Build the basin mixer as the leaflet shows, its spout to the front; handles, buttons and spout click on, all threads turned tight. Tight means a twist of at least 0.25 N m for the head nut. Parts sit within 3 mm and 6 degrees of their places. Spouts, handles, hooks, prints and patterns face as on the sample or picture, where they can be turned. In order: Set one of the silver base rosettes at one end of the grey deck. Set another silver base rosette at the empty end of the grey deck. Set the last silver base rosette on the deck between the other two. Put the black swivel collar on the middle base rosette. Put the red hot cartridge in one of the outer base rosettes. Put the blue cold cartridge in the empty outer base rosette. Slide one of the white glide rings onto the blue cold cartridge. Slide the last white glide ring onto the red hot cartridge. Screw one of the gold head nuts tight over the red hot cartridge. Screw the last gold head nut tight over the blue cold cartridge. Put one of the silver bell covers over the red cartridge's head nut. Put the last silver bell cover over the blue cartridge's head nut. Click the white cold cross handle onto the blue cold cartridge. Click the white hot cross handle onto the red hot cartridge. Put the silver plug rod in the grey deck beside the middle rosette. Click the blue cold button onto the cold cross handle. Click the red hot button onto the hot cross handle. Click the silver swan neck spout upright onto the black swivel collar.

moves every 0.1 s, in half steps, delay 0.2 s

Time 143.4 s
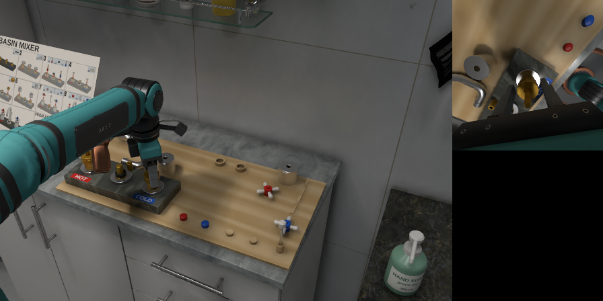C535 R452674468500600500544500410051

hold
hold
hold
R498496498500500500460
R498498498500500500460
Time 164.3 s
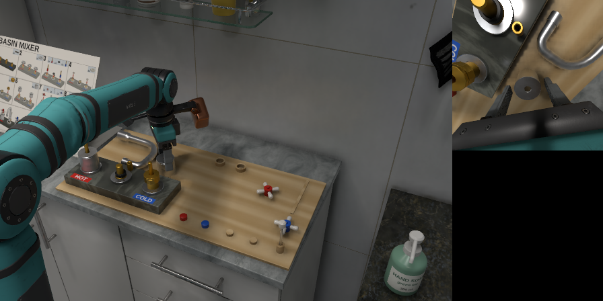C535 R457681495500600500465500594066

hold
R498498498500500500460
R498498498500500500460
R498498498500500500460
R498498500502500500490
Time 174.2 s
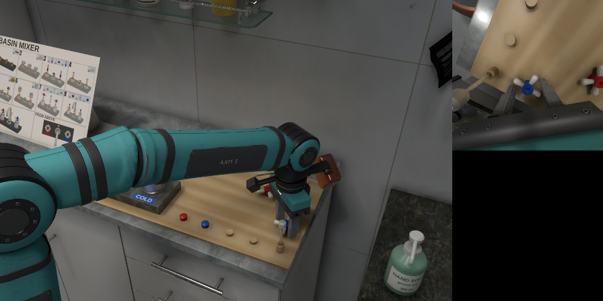C535 R535687439499600500463500593050

R498498498500500498460
R496498499500500500462
hold
hold
hold
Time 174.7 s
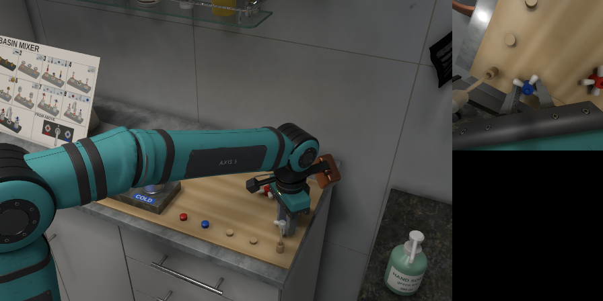C535 R535687439500600500463500593033

R494480501
R485462503
R459442513
R433432523
R409430531500502500500
R398434535
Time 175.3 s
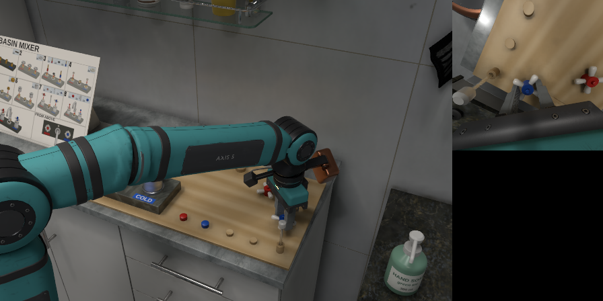C535 R532682440500600500463500593033

R392440538
R390444540
R387446541
R385450541
R385452543502502500500
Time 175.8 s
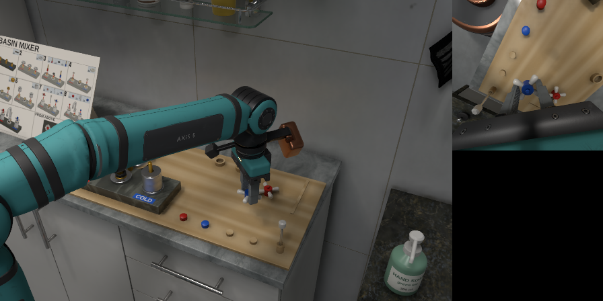C535 R511668447500600500463500593033

R383456542
R383458542
R383460542
R383464542
R381470542
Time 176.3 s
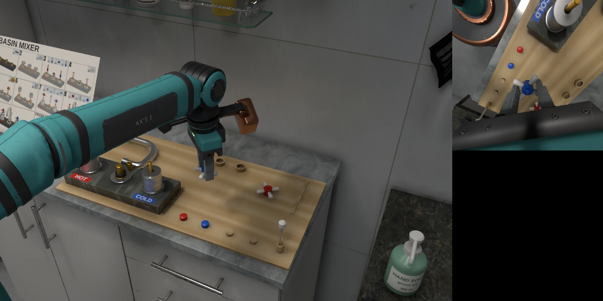C535 R485658456501600500464500593033

R383480542500502502500
R390490540
R413504532
R440516520
R470516511
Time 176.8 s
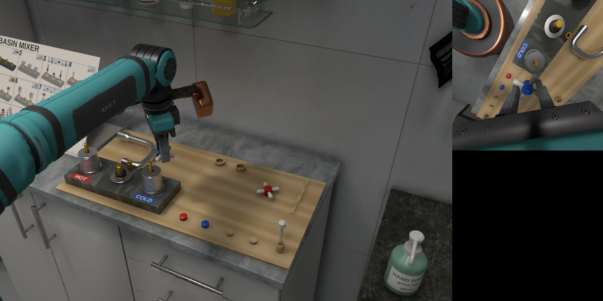C535 R460653466501600500465500594033

hold
hold
R498498498
R498498498
hold
hold
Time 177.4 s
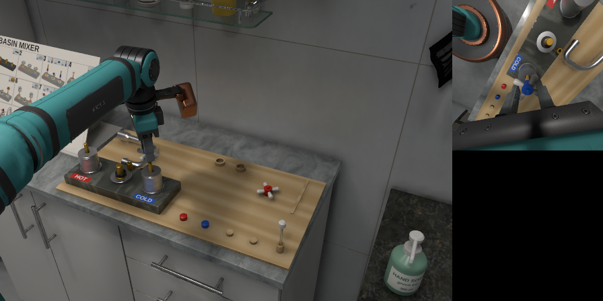C535 R452655468500600500465500594033

R500498498
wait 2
R500508498
R502518498
R502522498
R500522498
R498522498
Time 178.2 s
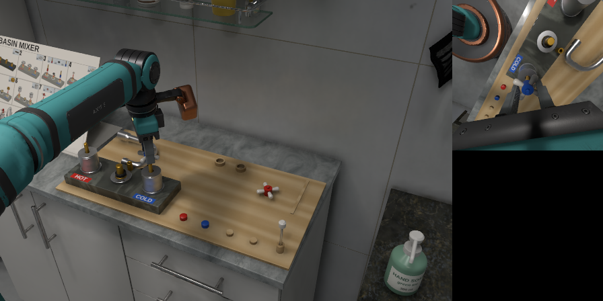C535 R452657468500600500465500594033

R498524498
R500524498
R500524498
R500526498
R498530498
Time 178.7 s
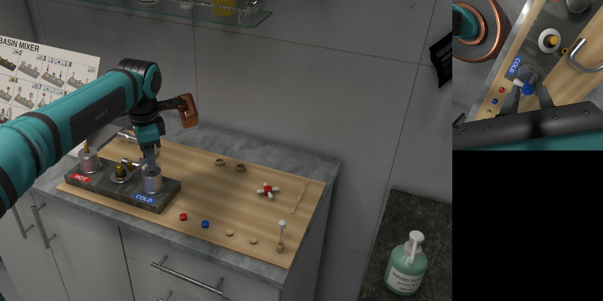C535 R452663468500600500465500594033

R498532498
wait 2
R498522498
R498514498
R498504498
R498496498
R498494498
hold
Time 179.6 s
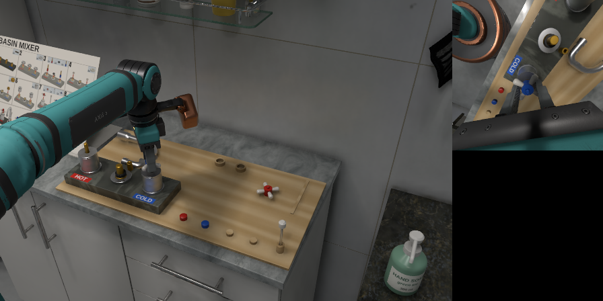C535 R452663468500600501465500594033

hold
R498494498500500500512
hold
hold
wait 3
R500480498
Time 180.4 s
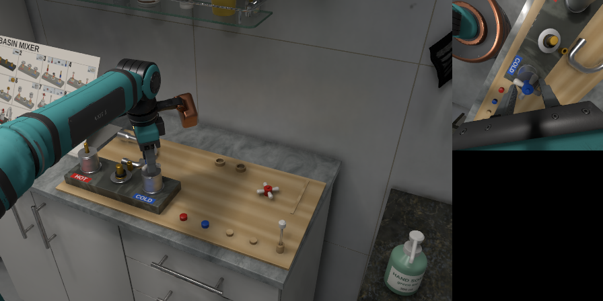C535 R452662468500600501465500594045

R504462499
R520448500500496500500
R541448499500490500505
R575466499500482500500
R604488498500474500500
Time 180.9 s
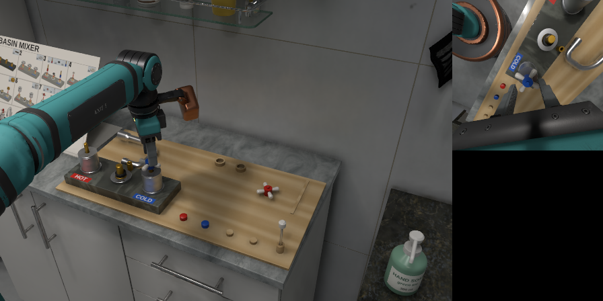C535 R454656468500600501464500593046

R622510499500470500500
R626524500500470500500
R624534499500470500500
R624538499500470498500
R622542499500470498500
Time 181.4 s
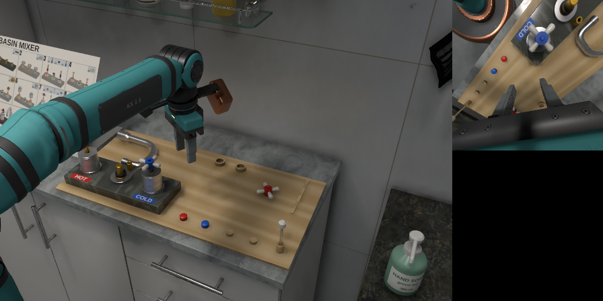C535 R478656469499600501446499584050

R622546499498472498500
R620550499498472498500
R620550499500472498500
R616550498500472498500
R608546499500474498500
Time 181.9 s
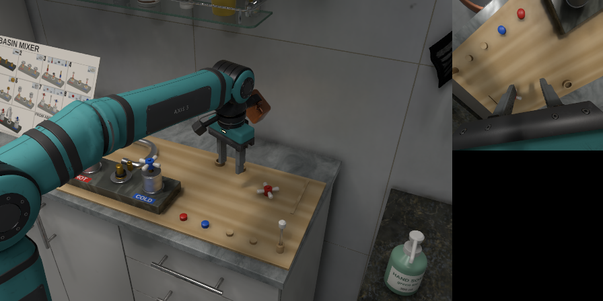C535 R505666470499600500429500570050

R587538499500478498500
R563528501500484498500
R533514498
R513504498
hold
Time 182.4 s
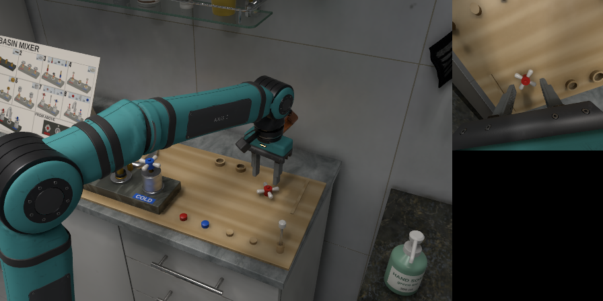C535 R526676470500600500418500557050

R498498500500500500500
hold
R498500500
R498508498
R498522498500498500500
R498536498
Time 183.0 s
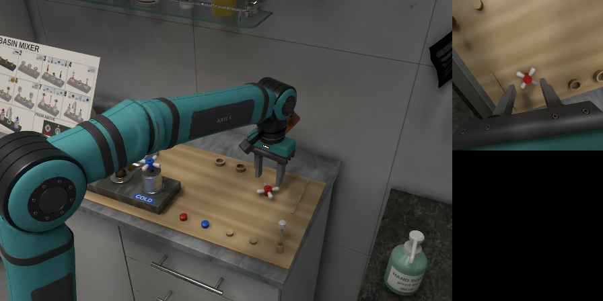C535 R527676470500600500417500556050

R498546500
R496542499
R496536499
R496520497
hold
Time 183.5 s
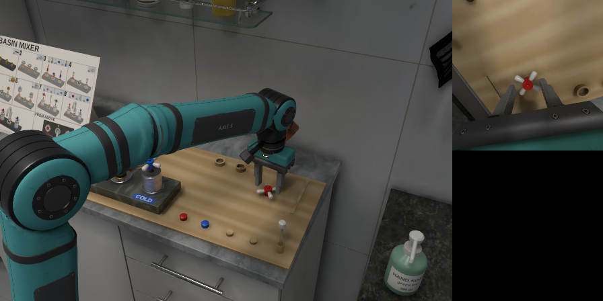C535 R527684470500600500417500555050

hold
R498496498500500500460
R498498500500500500460
R498498500500500500460
hold
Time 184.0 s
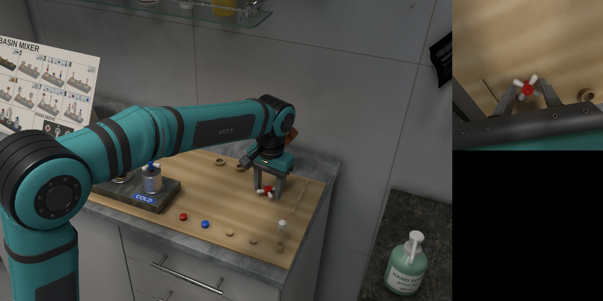C535 R526687470500600500417500555042

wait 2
R494480499
R486462502500502500500
R460440505500506498500
R434428509500510498500
R408426514500514500500
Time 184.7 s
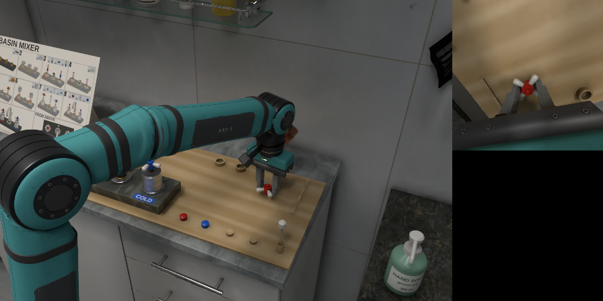C535 R526685470499600500417500556033

R394432516502516500500
R385440518502516500500
R381446518500516500500
R379450519500518502500
R379454519500518502500
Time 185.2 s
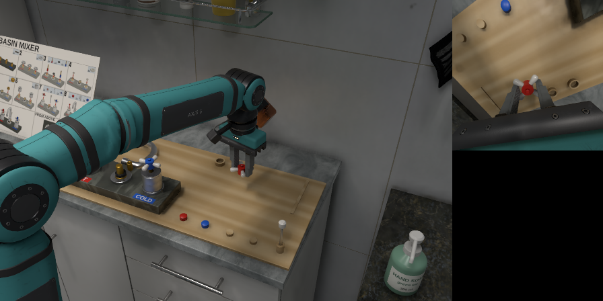C535 R507670473500600500423500564033

R379456519502518502500
R377458519502518500500
R377460521500518500500
R375464521500518502500
R375466521500518502500
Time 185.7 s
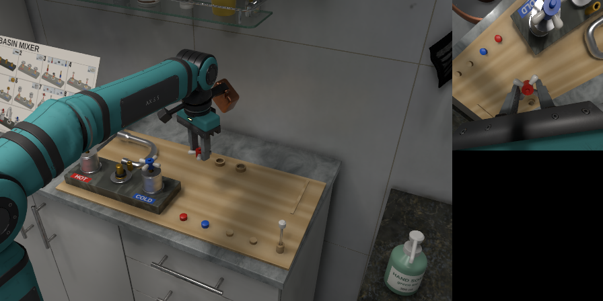C535 R480661478500600500433500574033

R375468521502520502500
R375470521502520502500
R375474521500520502500
R373476520500518500500
R373480520500518500500
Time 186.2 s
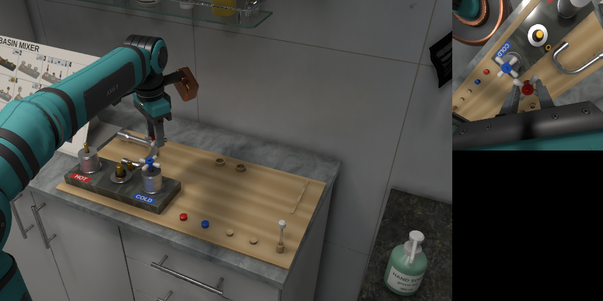C535 R453653482500600500444500583033

R373486520500518502500
R373492520500518502500
R377504521500518502500
R385514518502518502500
R414526513502514502500
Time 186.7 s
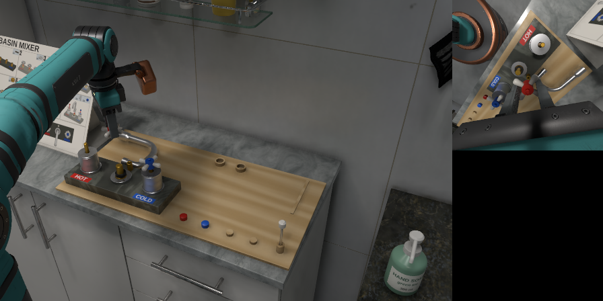C535 R424650486501600500456501590033

R446532507
R475524504
hold
hold
R500498498
